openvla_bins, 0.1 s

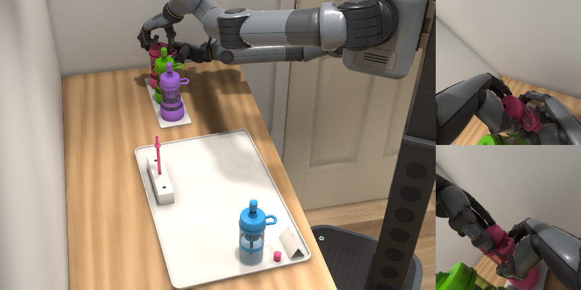R -181 -264 2031, -78 56 -28, -59 -51 62, 50, tips 17 12 124, 26 78 125, 6 78 124, -14 43 57. L -185 -308 1992, 0 77 63, 95 20 -24, 52, tips 17 -10 124, 26 -78 125, 6 -80 125, -13 -40 67. Camera 1183, 0 -77 -64

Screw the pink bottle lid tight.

128 128 128 128 128 128 93 128 128 128 128 128 128 128 128 128 128 128 128 128 128 128 129 155 151 94 128 127 128 128 129 128 128 129 128 128 128 128
